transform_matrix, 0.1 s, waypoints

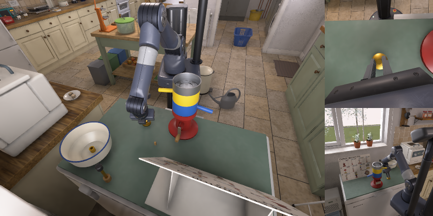R 473 -123 45, -44 -3 -90, -7 100 0, 20. Base. Camera 991 58 645, -71 -12 -69, -12 99 -5
matrix: -0.894 -0.069 -0.442 0.473 -0.062 0.998 -0.030 -0.123 0.443 0.000 -0.897 0.045; gripper: 0.020
base: 0.000 0.000 0.000

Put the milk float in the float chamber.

matrix: -0.896 -0.069 -0.439 0.473 -0.063 0.998 -0.030 -0.122 0.440 0.000 -0.898 0.045; gripper: 0.000
